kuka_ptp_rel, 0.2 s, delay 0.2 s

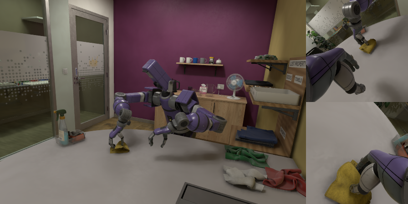R joints 129 16 -100 81 72 -83 97, 601 -18 37, -23 13 -96, 84 -48 -26, 36, tips 15 21 125, 21 72 126, 4 72 126, -13 73 122. L joints 86 72 -41 107 105 -61 -32, 517 253 114, 10 -15 -98, -54 83 -18, 47, tips 15 -16 125, 21 -78 126, 4 -78 126, -12 -79 121. Torso joints 266. Base. Camera 1330 910 617, -74 -64 -22, -66 75 4

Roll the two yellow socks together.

R: PTP_REL {A1 -0.74, A2 0.40, A3 2.03, A4 -2.67, A5 3.69, A6 -0.19, A7 -3.55}
R: GRIP(42.2)
R: SET_thumb({thumb_x 0.5, thumb_y -1.2, thumb_z 0.0})
R: SET_index({index_x 0.0, index_y 1.8, index_z 0.0})
R: SET_middle({middle_x 0.0, middle_y 1.8, middle_z 0.0})
R: SET_ring({ring_x 0.0, ring_y 1.8, ring_z 0.0})
L: PTP_REL {A1 -0.03, A2 0.05, A3 0.02, A4 0.02, A5 0.04, A6 0.03, A7 -0.03}
L: GRIP(46.3)
